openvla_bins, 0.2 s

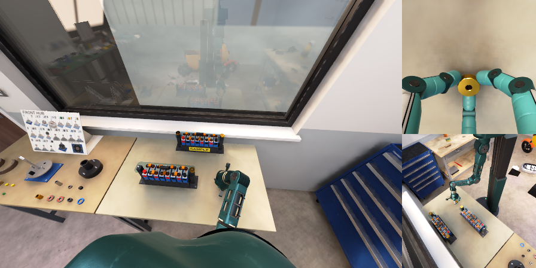R 123 321 783, 0 70 72, 65 54 -53, 25, tips 0 -21 152, 17 10 152, -18 10 152. Base. Head 34 46. Camera 1651, 0 -70 -72

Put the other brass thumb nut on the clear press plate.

128 128 128 128 128 128 15 128 130 128 127 127 127 129 127 127 128 128 128 128 128
